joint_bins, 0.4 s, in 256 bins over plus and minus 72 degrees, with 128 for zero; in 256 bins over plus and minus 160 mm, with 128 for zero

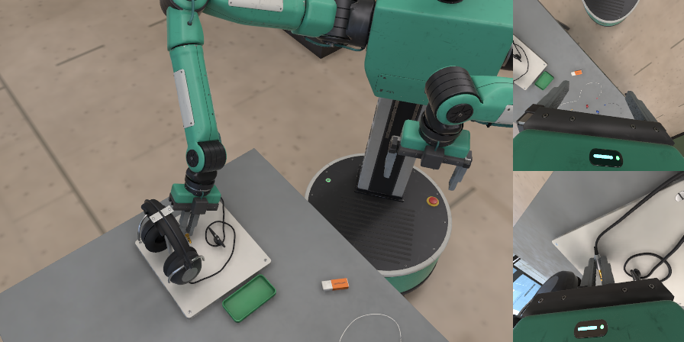R joints -51 121 20 104 -113 39 -161, 618 -502 38, 46 -17 -87, -49 77 -41, 11. L joints 114 14 -88 84 -68 100 -108, 563 -15 343, 0 0 -100, 0 100 0, 110. Torso joints 582. Camera 1222 -159 1112, -60 -16 -78, -26 97 0

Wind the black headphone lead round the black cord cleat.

114 156 139 116 140 119 134 0 128 128 128 128 128 128 128 255 128
